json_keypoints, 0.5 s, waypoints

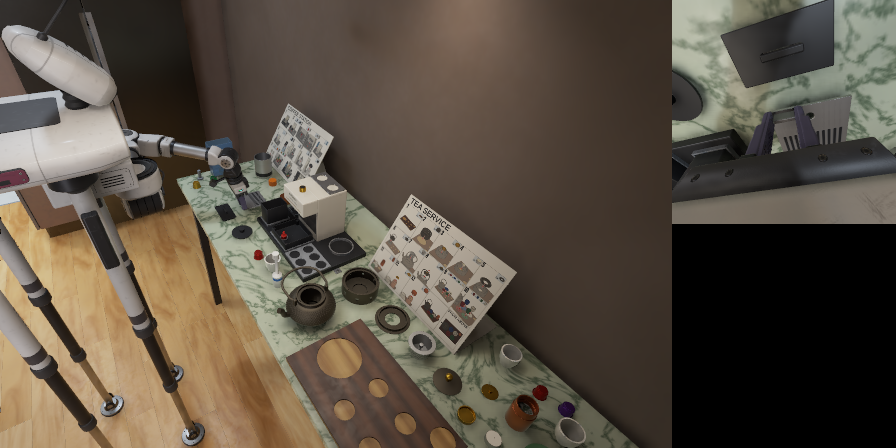R 601 174 35, 14 -1 -99, 5 100 0, 29. Base. Camera 193 -1096 964, 45 64 -62, 84 -54 4
{"arm": {"points": [584.3, 174.7, 153.4, 599.6, 149.1, 34.6, 601.9, 198.1, 34.5]}, "base": [0.0, 0.0, 0.000]}

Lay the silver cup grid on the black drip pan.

{"arm": {"points": [573.3, 128.4, 243.3, 589.4, 112.7, 124.5, 590.5, 142.6, 124.4]}, "base": [0.0, -0.3, 0.000]}
